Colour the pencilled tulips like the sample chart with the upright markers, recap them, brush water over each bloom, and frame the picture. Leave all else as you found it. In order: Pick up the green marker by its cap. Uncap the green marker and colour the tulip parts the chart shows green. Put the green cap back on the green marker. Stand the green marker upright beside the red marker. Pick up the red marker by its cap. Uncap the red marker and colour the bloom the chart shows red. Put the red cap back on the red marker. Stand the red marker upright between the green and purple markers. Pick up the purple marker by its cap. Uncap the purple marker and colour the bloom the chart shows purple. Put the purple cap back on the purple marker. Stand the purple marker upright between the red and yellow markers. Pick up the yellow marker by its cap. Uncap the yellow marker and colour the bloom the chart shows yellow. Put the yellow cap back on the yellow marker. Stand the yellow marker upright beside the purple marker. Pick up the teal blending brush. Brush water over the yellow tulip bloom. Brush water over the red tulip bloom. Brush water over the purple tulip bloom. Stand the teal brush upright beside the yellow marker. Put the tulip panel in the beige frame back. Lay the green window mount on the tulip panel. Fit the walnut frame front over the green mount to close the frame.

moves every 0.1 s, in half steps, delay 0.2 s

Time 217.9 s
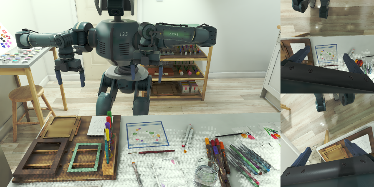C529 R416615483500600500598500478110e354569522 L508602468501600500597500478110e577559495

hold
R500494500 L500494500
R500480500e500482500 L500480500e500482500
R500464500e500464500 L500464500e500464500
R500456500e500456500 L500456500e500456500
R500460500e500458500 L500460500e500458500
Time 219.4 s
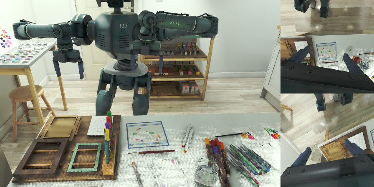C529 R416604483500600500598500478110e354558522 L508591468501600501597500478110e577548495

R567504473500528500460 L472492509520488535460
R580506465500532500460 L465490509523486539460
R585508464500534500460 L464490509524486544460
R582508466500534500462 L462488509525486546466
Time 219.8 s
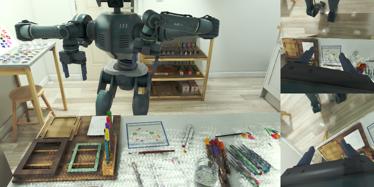C529 R426605479500600500594500465081e361558515 L504590469484598510597518484077e579551496

R575506470500530500500 L464486509526484544500
R555504478498522498500 L464484507526484544500
R533502486498514498500 L464482507523486546500e518520520
R516500493 L464482509523486546500
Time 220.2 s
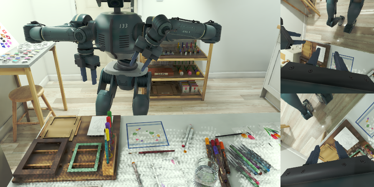C529 R443606472499600501582501443045e377557504 L496587471452584523587549501041e583556500

R505500497500502500500 L464482509526486544500
L466482505526486544500
L467482503526484544500
L469480504525484546500
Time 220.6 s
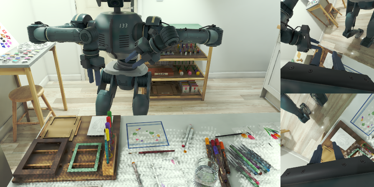C529 R448607470500600500578500438034e381557502 L488583473425559530565573521034e587561504

L471480504524486544500
L477484502520488535500e506538511
L484488501513490525500e499556506
L487492502512492521500e497558505
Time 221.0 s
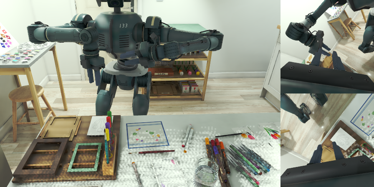C529 R448607470500600500578500438034e381557502 L481579474407525528536583542034e589567507

L487492502512494521500e495556505
L490492500509494518500e493550505
L494494501508496512500e495536505
hold
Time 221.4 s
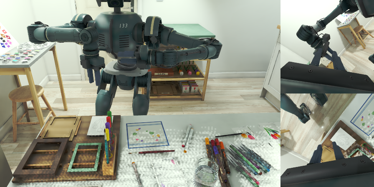C529 R448607470500600500578500438034e381557502 L478577474403506524518583552034e589579508

L498500500
hold
hold
B502500502
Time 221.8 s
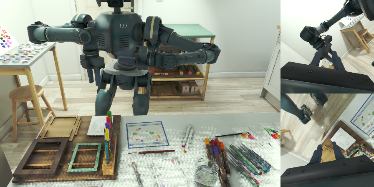C529 R448606470500600500578500438034e381557502 L477576474402500522513582555034e588583509

L500500500500500502500 B511500508
B524501517
B538502527
B550503535
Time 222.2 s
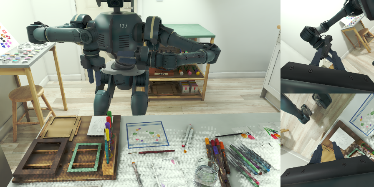C529 R449606467500600500579500439034e382557500 L478576472402500520511583555034e589583508

B557503541
B561503543
B560504543
B556504540
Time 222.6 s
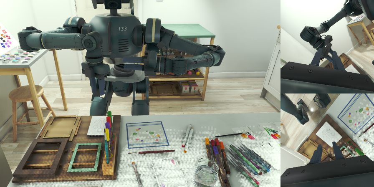C529 R457607443500600500586500448034e386557472 L485576451400500510505583556034e591584501

R502500502 B548503535
B538502528
B525501519
B511500508
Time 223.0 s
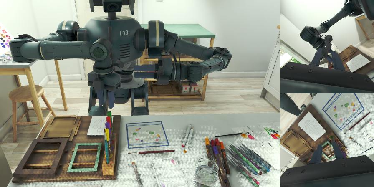C529 R469607420500600500591500458034e396557438 L496576430400500498499582557034e596584492

hold
L499498504
hold
hold
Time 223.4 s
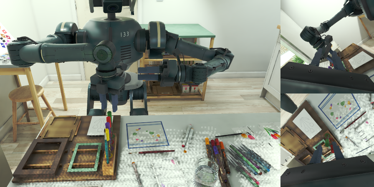C529 R472607416500600500592500460034e399557429 L498576427400500496497583556034e597584489

hold
hold
R500508498
R499520496
R499536496
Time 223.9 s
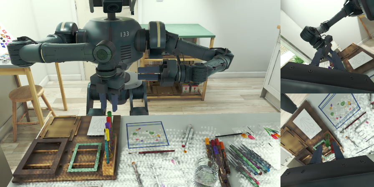C529 R472607416500600500592500460034e399557430 L499576427400500496497583556034e597583490

R499546496
R500542498
R500530500
R500514500
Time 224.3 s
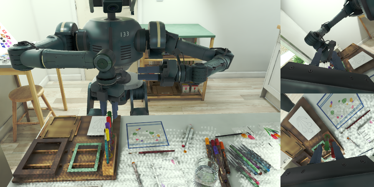C529 R472615415500600500592500460034e399561429 L499576427400500496497583556034e597583490

hold
R500500500
R500500500500500500466
hold
hold
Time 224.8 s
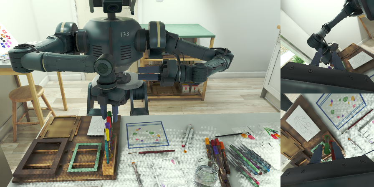C529 R472617415500600500592500460034e399563429 L499576427400500496497583556034e597583490

hold
hold
hold
hold
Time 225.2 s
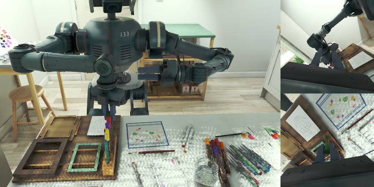C529 R472617415500600500592500460015e399563429 L499576427400500496497583556034e597583490

hold
R500488500
R500472500 L498500498
R500448500 L498502498e496512497
R500430500500500498500 Le496514499
R498422500500500492500
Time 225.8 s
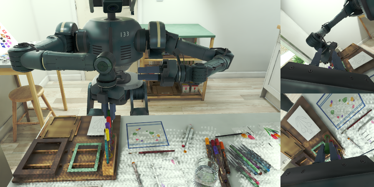C529 R472615415500600500592500460015e399561429 L498576427400500496497583556034e597584489

R494424501501502484500
R490436500502504470500
R488446500503504456500
R485458501504504448500
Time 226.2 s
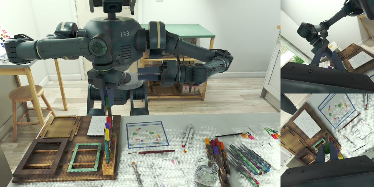C529 R471599415506600500591494460015e396555430 L498576426400499496497583556034e597585489

R487462504507504446500
R489466506507506444500
R488468508505506444500
R488472510506504442500
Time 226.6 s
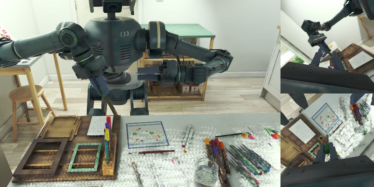C529 R468589415541591502582464456015e378561435 L498576426400500496497583556034e597585489

R489474512508502442500e435558550
R491480516509502445500e442558554
R492482519507504444500e448558557
R490484518508504442500
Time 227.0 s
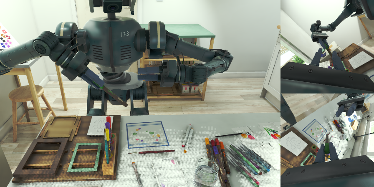C529 R466583417575566504559435452015e362573445 L498576426400500496497583556034e597585489

R488484518509502443500
R488484518509500447500
R488486518506502450500
R491488513506502462500
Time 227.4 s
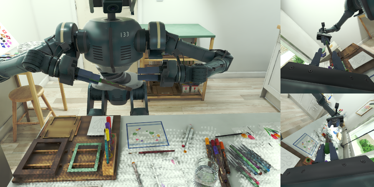C529 R464579422595530504527420447015e352587458 L498576426400500496497583556034e597586489

R495492507503502476500
R499496504500500488500
R500500502
hold
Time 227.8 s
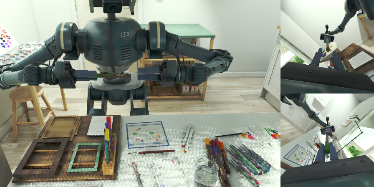C529 R462576425600502504504417444015e351598466 L498576426400500496497583556034e597586489

hold
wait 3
L492500498
L484500497500500498500
L472502496e487522481
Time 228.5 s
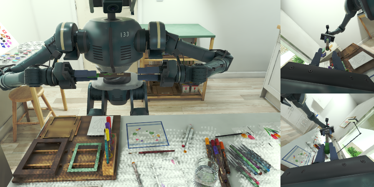C529 R462576425600500504502417444015e351599467 L498576426400500496497583556034e597586489

L462504496e480536476
L450504496e474542468
L440502496e469540461
L433502497e466530454
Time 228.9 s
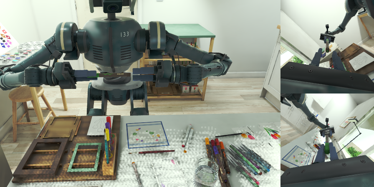C529 R462576425600500504502417444015e351599467 L493577426400500496498582557034e594590485

L435500497
L449500498
L467500500
L484500501
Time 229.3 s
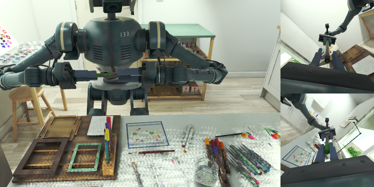C529 R462577425600500504502417444015e351599467 L479577425400500496498583556034e587597476

hold
hold
L502500500500500498466
hold
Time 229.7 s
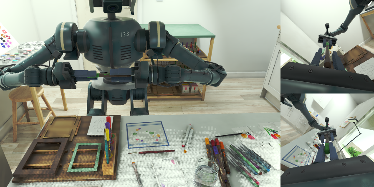C529 R462576425600500504502417444015e351599467 L474577425400500496498583556034e585597473

hold
hold
hold
hold
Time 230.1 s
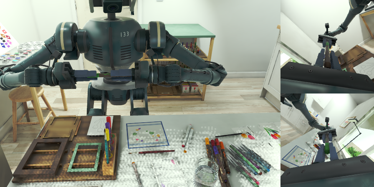C529 R462576425600500504502417444015e351599467 L475577425400501496499582557014e586597473

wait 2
R496500499
R488500500
R472500498
R452500496
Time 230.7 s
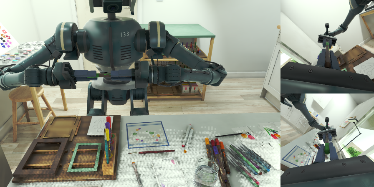C529 R462577425600500504502417444015e351599467 L474577425400501496499582557013e586597473

R427500496 L500502500
R405500495e460474557 L498506502499502496500
R394502497e457464563 L492514511495506483500
R394502497e464462556 L486524518492510470500
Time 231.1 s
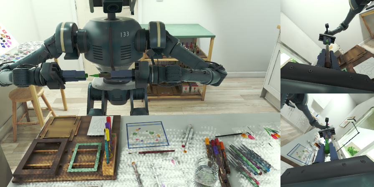C529 R449576424600500504502417444015e347597473 L475577425400502496499582557013e586597473

R415500497e475470542 L483536525488514457500
R439500498e484476527 L482542529486514448500
R468500498 L483544531486516446500
L485544532487516444500
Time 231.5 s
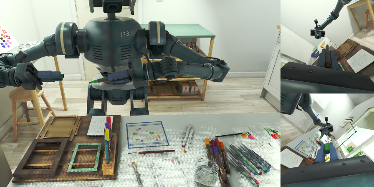C529 R430577424600500504503417444015e339590485 L472584429404526504525583550013e586590468

R500500500 L486544530487516444500
L486542528484516446500
L488540528484516446500
L488540528486516446500
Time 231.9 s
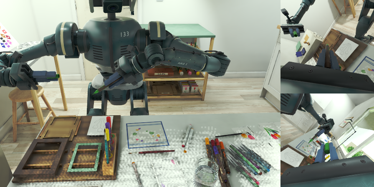C529 R427577424600500505503417444015e338588487 L469593436423563509562570536013e580578458

L488538528486516446500
L490538529486516446500
L491536527487516444500
L491534525486516446500
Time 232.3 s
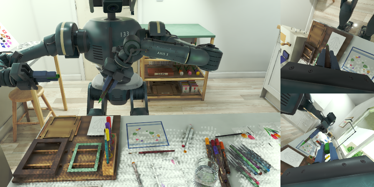C529 R427577424600500504503417444015e338588487 L466602442455589508588542520013e567567445

L493536523487514453500
L494542519489512461500e418470480
L496548511495508476500
L499550506498504489500
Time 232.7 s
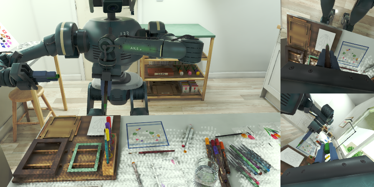C529 R427577424600500504503417444015e338588487 L465610447492600502599508507013e546557437

L500540502
L500526502
L500512502500500500500
L500504500
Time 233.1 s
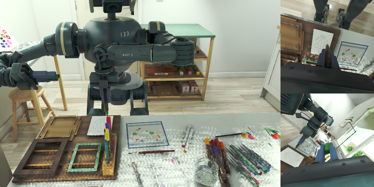C529 R427577424600500504503417444015e338588487 L464619448500600500600500504013e538558435

hold
hold
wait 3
L502512498
L503524495
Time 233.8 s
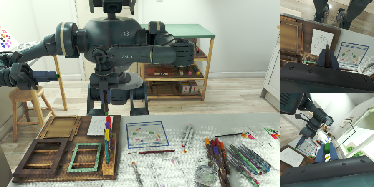C529 R427577424600500504503417444015e338588487 L464620448500600500600500504013e538559434

L503524496
L503516496
L502510500
L500510502
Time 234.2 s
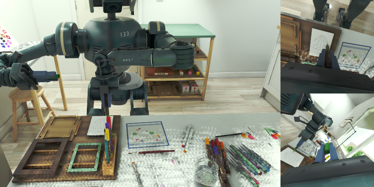C529 R427577424600500504503417444015e338588487 L465624447500600500600500504013e538561434

L495506505
L492502511
L491504515
L493504517
